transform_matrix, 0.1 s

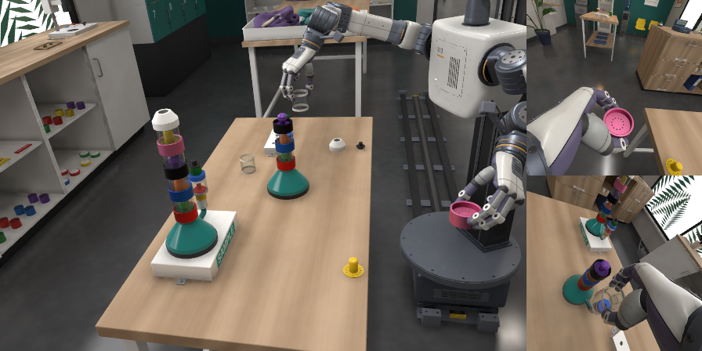R 629 -12 287, 0 0 -100, 96 27 0, 43, tips 15 18 124, 24 76 125, 7 76 125, -10 43 56, -22 42 51. L 485 610 211, 69 -12 -72, -17 -98 0, 53, tips 15 -13 125, 24 -80 125, 6 -80 125, -10 -42 56, -22 -42 51. Camera 1014 1243 756, -17 -85 -49, -96 24 -10
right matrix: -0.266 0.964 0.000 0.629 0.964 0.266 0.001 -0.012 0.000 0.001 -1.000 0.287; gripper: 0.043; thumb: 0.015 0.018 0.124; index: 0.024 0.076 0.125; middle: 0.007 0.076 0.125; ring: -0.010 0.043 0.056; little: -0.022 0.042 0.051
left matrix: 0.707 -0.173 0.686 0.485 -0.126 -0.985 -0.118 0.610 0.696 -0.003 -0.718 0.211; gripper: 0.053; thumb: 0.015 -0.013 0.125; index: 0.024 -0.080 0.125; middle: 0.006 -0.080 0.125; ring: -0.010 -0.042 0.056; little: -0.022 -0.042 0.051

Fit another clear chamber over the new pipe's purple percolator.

right matrix: -0.227 0.974 0.000 0.660 0.974 0.227 0.000 0.009 0.000 0.000 -1.000 0.316; gripper: 0.028; thumb: 0.016 0.029 0.123; index: 0.023 0.069 0.124; middle: 0.006 0.070 0.124
left matrix: 0.707 -0.172 0.686 0.484 -0.125 -0.985 -0.118 0.610 0.696 -0.002 -0.718 0.212; gripper: 0.038; thumb: 0.016 -0.025 0.124; index: 0.024 -0.074 0.125; middle: 0.006 -0.075 0.124; ring: -0.011 -0.042 0.057; little: -0.021 -0.042 0.051
